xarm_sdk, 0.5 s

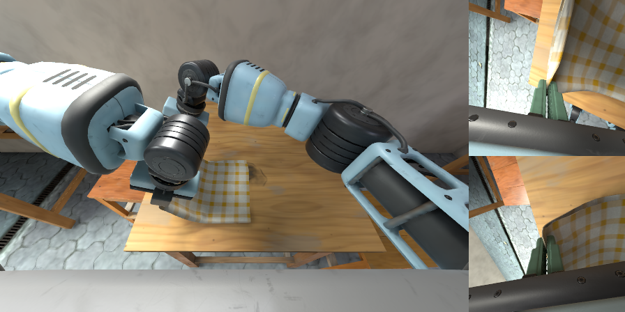R 546 174 898, -5 47 -88, 0 -88 -48, 4. L 362 173 898, 5 47 -88, 0 -88 -47, 5. Base. Head 0 52. Camera 208 0 1245, 62 0 -78, 0 -100 0
right.set_servo_cartesian([546.0, 173.8, 897.8, -151.6, 2.8, 1.3])
right.set_gripper_position(32)
left.set_servo_cartesian([362.1, 172.6, 898.1, -152.0, -2.2, -1.4])
left.set_gripper_position(37)
base.move(0.0, 0.0, 0.0)
head.move(-0.1, 51.7)

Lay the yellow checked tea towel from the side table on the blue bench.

right.set_servo_cartesian([545.8, 141.6, 900.5, -149.4, 3.0, 1.4])
right.set_gripper_position(49)
left.set_servo_cartesian([359.7, 142.5, 899.4, -149.9, -2.8, -1.5])
left.set_gripper_position(53)
base.move(-0.1, 0.1, 0.0)
head.move(-0.2, 51.6)
